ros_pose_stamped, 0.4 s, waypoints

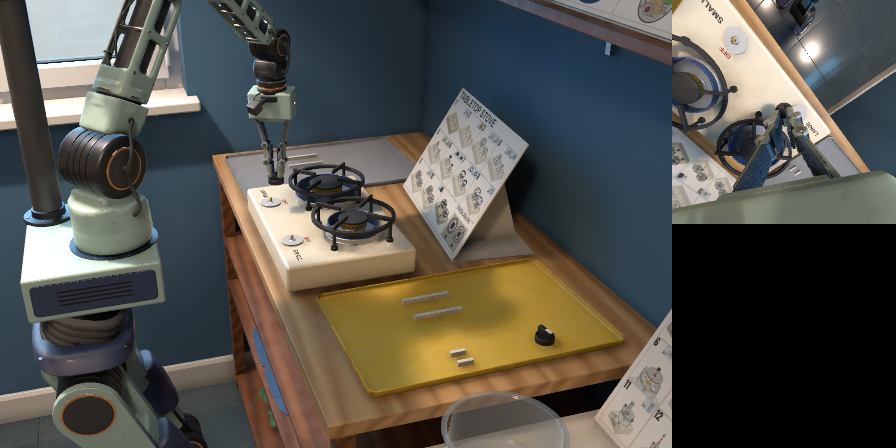R 391 329 1006, 0 1 -100, -91 42 0, 9. Base. Camera 52 -1270 1667, 26 86 -44, 96 -29 -1
pose: {position: {x: 0.3913, y: 0.3288, z: 1.0060}, orientation: {x: -0.541, y: 0.841, z: 0.002, w: 0.003}}
gripper: {position: 0.0089}
base: {forward: 0.0000, left: 0.0000, turn_left: 0.000}

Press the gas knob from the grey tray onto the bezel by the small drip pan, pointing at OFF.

pose: {position: {x: 0.3915, y: 0.3291, z: 1.0058}, orientation: {x: -0.541, y: 0.841, z: 0.002, w: 0.003}}
gripper: {position: 0.0000}
base: {forward: 0.0000, left: -0.0126, turn_left: 0.000}
